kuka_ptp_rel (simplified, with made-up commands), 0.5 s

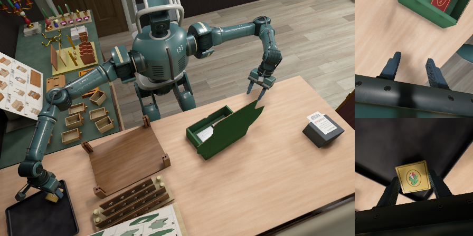R joints 100 75 -115 49 99 -71 14, 432 -698 32, 12 -11 -99, -64 -77 1, 58. L joints 115 80 -104 113 106 -85 -33, 400 337 141, 10 -22 -97, -92 -40 0, 52. Torso joints 319. Base. Camera 913 -260 968, -54 19 -82, 40 92 -5

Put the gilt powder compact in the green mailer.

R: PTP_REL {A1 8.86, A2 6.47, A3 6.31, A4 28.81, A5 -9.92, A6 -12.63, A7 15.66}
R: GRIP(50.5)
L: PTP_REL {A1 -0.03, A2 -0.22, A3 -0.02, A4 -0.12, A5 0.01, A6 0.01, A7 0.08}
